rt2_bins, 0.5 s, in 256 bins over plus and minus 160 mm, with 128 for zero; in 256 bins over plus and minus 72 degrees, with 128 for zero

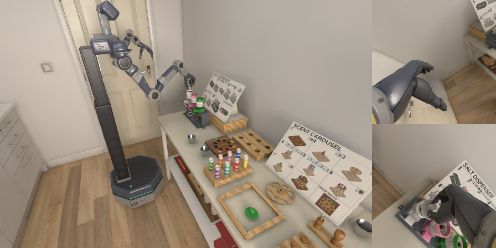R 584 -108 270, -1 0 -100, 97 25 -1, 9, tips 15 29 125, 16 62 126, 7 45 63, -10 43 57, -22 42 51. L 352 369 465, 0 0 -100, -100 0 0, 96, tips 15 12 123, 21 -106 124, 4 -106 125, -13 -107 122, -28 -104 102. Base. Camera -32 -1483 803, 33 79 -51, 91 -40 -4

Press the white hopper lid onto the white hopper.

0 129 132 126 128 128 129 255 128 128 129 128 129 129 128 128 128 128 128 127 128 128 128 128 128 128 128 128 128 0 128 128 128 128 128 128 128 128 128 128 128 128 128 128 128 128 128 128
